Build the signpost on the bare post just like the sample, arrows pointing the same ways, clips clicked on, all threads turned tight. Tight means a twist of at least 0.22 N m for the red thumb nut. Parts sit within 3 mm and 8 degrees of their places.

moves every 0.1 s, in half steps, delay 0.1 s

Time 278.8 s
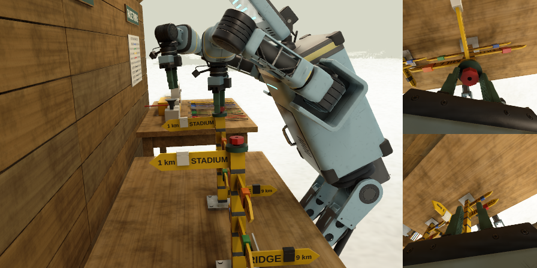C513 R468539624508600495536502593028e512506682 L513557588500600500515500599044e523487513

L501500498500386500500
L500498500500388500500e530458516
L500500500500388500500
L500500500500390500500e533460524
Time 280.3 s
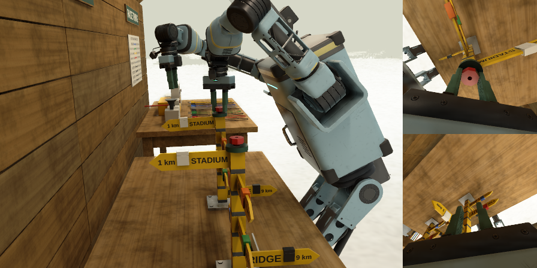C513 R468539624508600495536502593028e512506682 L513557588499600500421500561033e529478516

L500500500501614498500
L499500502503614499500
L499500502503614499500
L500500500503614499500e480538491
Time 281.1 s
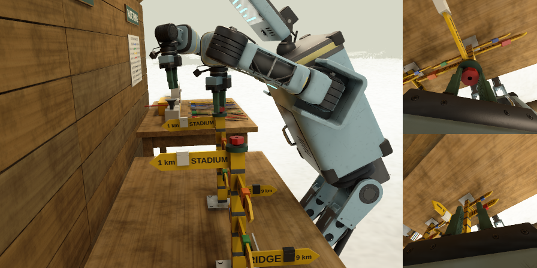C513 R468539624508600495536502593028e512506682 L513557588500600500570500571033e515500511

L500500500501614498500
L500500500501612498500e487532500
L500500500501608498500e495514497
L500500500501606498500
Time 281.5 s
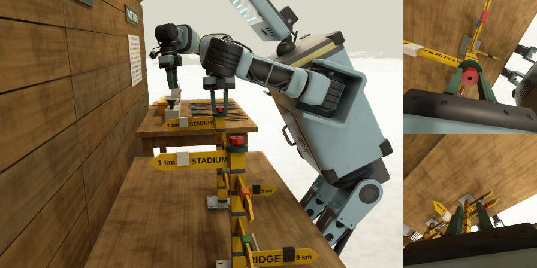C513 R468539624508600495536502593028e512506682 L513557588500600500600500496033e513506511

L500500500501608498500e493520501
L500500500501610498500
L500500500501612498500
L500500500501614498500e491528500
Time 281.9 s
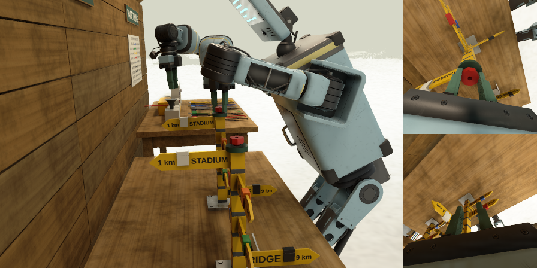C513 R468539624508600495536502593028e512506682 L513557588500600500566500425033e511512512

L500500500501614498500
L500500500501614498500
L500500500501614498500e493526506
L500500500501614498500
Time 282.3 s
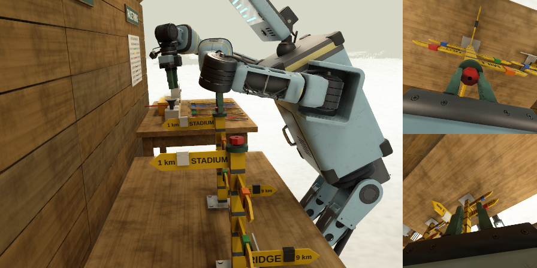C513 R468539624508600495536502593028e512506682 L513557588500600499487499401033e509517513

L500500500501614498500e496518505
L500500500501614498500
L499500502500614500500
L499500502500612500500
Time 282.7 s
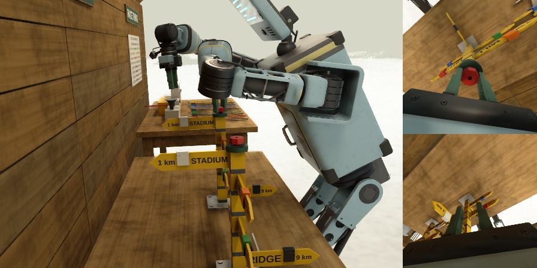C513 R468539624508600495536502593028e512506682 L513557588500600499424499435033e508520513

L499500502501578498500
L499500502501532498500
hold
hold
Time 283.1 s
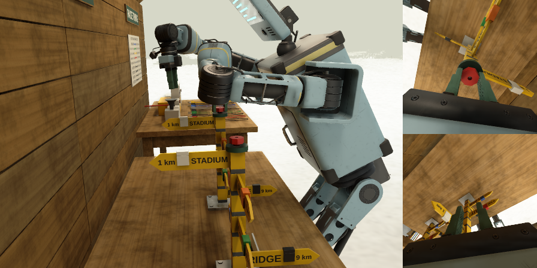C513 R468539624508600495536502593028e512506682 L513557587499600499403499476033e507525515

L499500502501498498511
hold
hold
L500500500500500500500
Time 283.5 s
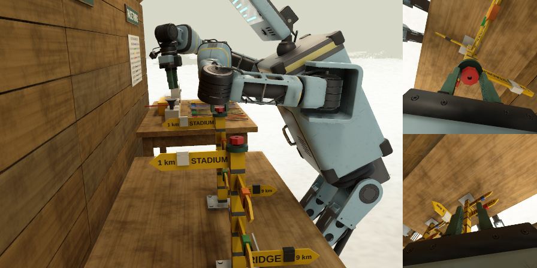C513 R468539624508600495536502593028e512506682 L512557588500600500403500475044e507525515

L501500498500498500500e502490496
L501500498500464500500e508460486
L500500500500422500500
L500498500500400500500e509462491
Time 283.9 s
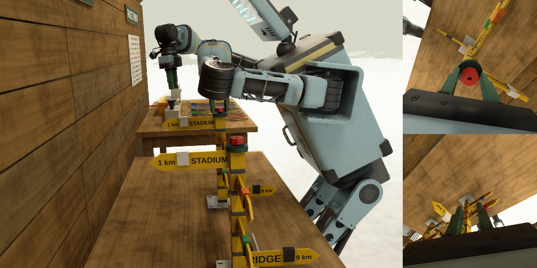C513 R468539624508600495536502593028e512506682 L512557588499600500409499458044e508521513

L502502501500396500500
L500498500500396500500
L500498500498396499500e506478496
L500500500498394499500
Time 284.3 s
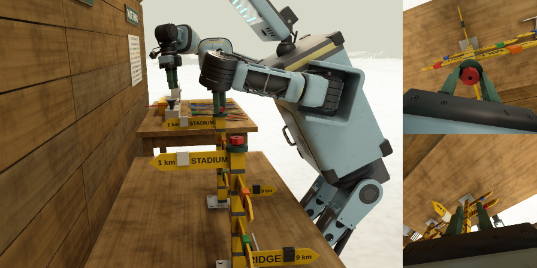C513 R468539624508600495536502593028e512506682 L513557588500600500465500406044e510515512

L500500500500394500500e509474495
L500500500500394500500
L500500500500394500500e510472498
L500500500500394500500
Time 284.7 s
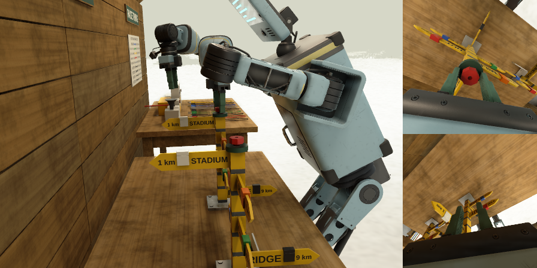C513 R468539624508600495536502593028e512506682 L513557588500600500550500414044e512508511

L500500500498396499500
L500502500498396499500
L500500500500394500500
L500500500500394500500
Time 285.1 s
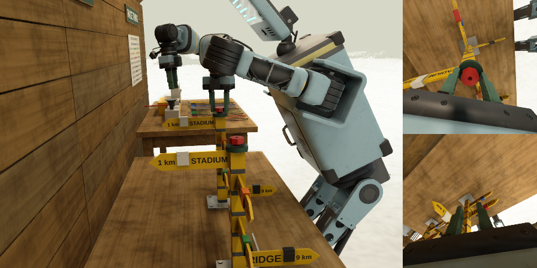C513 R468539624508600495536502593028e512506682 L513557588500600500597500474044e514504511

L500498500500394500500e513470500
L500500500500394500500
L500500500500396500500e516466503
L500500500498396499500
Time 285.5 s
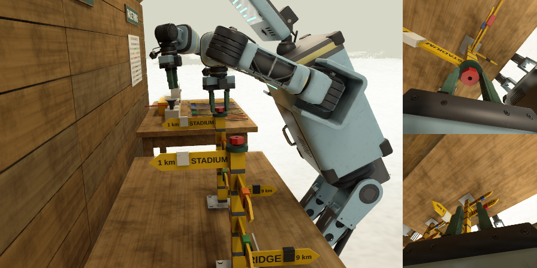C513 R468539624508600495536502593028e512506682 L513557588500600501591500542044e516499511

L500498500498398499500
L500500500500430500500e513478501
L500500500502472501500
L500500500500494500500
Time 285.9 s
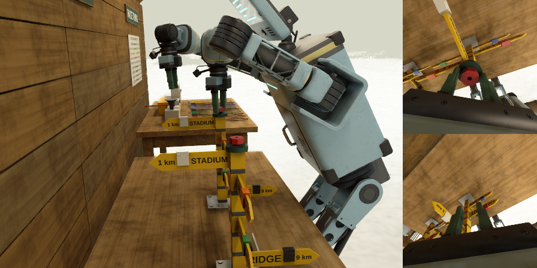C513 R468539624508600495536502593028e512506682 L513557588500600500551500586044e519493512

L500500500
hold
L500500500500502500485
L500500500
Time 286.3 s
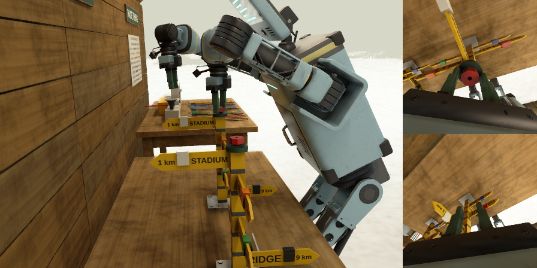C513 R468539624508600495536502593028e512506682 L513557588500600500551500586038e519492512

L500500500500500500500
hold
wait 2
L500500500500542500500
L500500500500586500500e486526496
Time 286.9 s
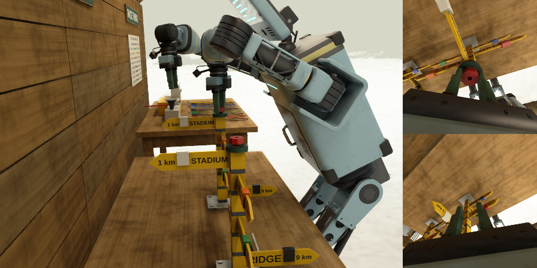C513 R468539624508600495536502593028e512506682 L513557588500600500554500584033e518494511

L500500500500604500500
L500500500500604500500
L500500500501604498500e486530498
L500500500501604498500
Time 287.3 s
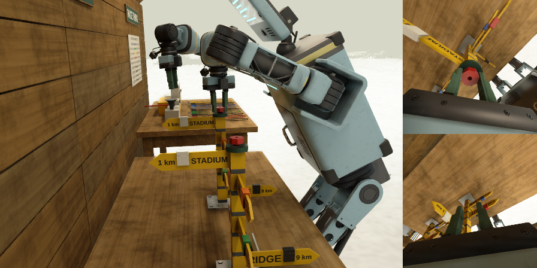C513 R468539624508600495536502593028e512506682 L513557588500600500597500524033e515501511

L500500500503606499500
L500500500503604499500e488530497
L500500500501604498500
L500500500500606500500e490526502
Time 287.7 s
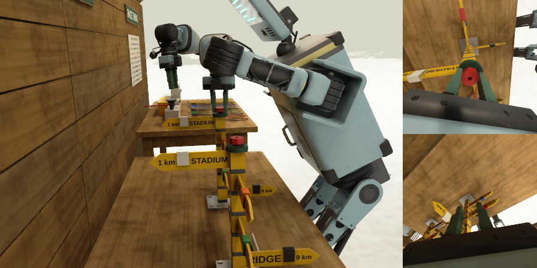C513 R468539624508600495536502593028e512506682 L513557588500600500586500449033e512507511

L500500500500604500500
L500500500500604500500e491524505
L500500500501606498500
L500500500501606498500e493522506
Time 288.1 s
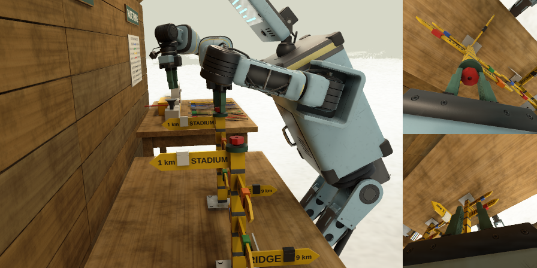C513 R468539624508600495536502593028e512506682 L513557588500600499536499407033e511511512

L500500500501604498500
L499500502502602501500
L499500502502586501500e497514503
L499500502502568501500
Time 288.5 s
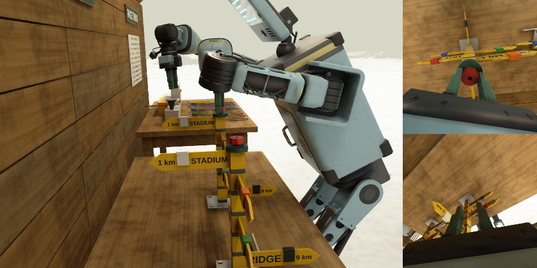C513 R468539624508600495536502593028e512506682 L513557588500600499461499408033e509517513

L499500502501552498500
L500500500501542498500
L500500500500526500500
L500500500500512500506
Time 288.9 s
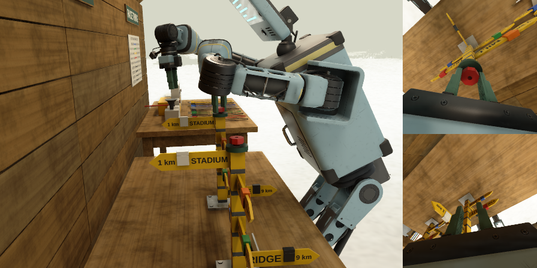C513 R468539624508600495536502593028e512506682 L513557588500600500429500430034e509519513

hold
hold
hold
hold
L500500500500502500510
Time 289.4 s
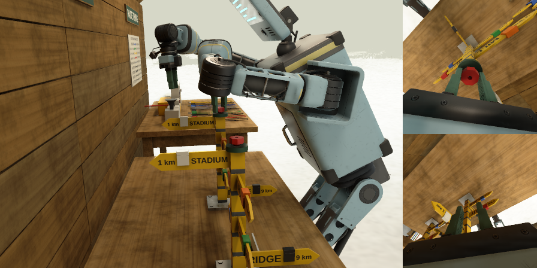C513 R468539624508600495536502593028e512506682 L513557588500600499426500433034e509519513

hold
hold
hold
L500488500e503484497
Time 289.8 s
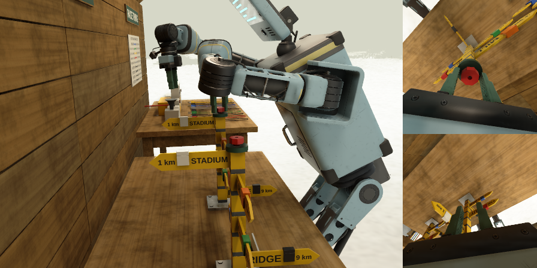C513 R468539624508600495536502593028e512506682 L513557588500600499425500434044e509519513

Re500500500 L500466500e510458498
L497450492e515448491
L493444477498500499500e516456483
L485456447495500496512e520468461
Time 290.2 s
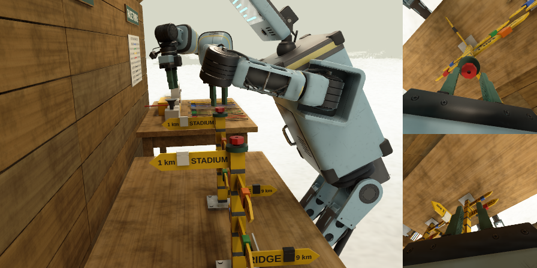C513 R468539624508600495536502593028e512506682 L512550587500600499425499434044e510512512

L476478410494500495500e533470423
L477482386497500497509e544478399
L492464388502500501500e547490403
L504458409503500503500e544496419
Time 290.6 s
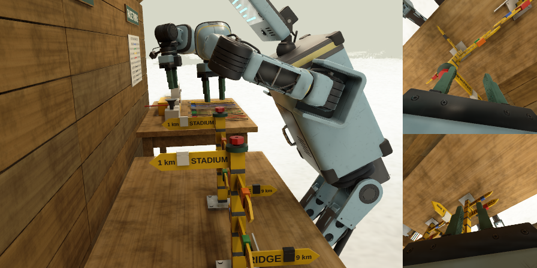C513 R468539623508600495536502593028e512506682 L508542564502600498425500434060e520506492

L504468438505500504500
L503484464
L500494485
hold
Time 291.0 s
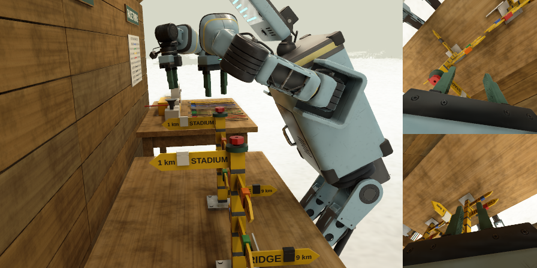C513 R468539624508600495536502593028e512506682 L509537555500600500425500434060e525506484

hold
L499500502499500502500
L500500500
hold
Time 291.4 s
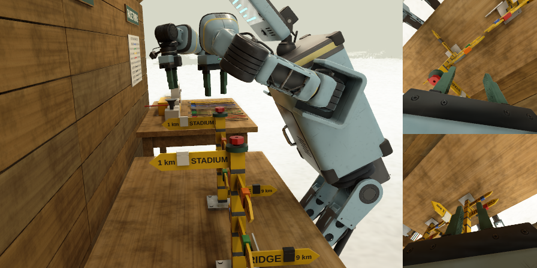C513 R468539624508600495536502593028e512506682 L509537555500600500425499434060e525506484

hold
hold
hold
hold
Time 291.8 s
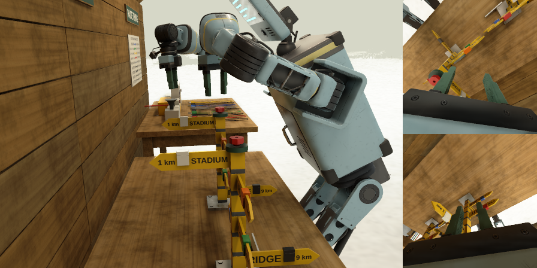C513 R468539624508600495536502593028e512506682 L509537555500600500425499434060e525506484

hold
hold
hold
hold
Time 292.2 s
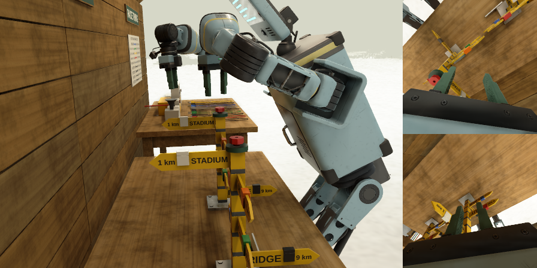C513 R468539624508600495536502593028e512506682 L509537555500600500425499434060e525506484

done
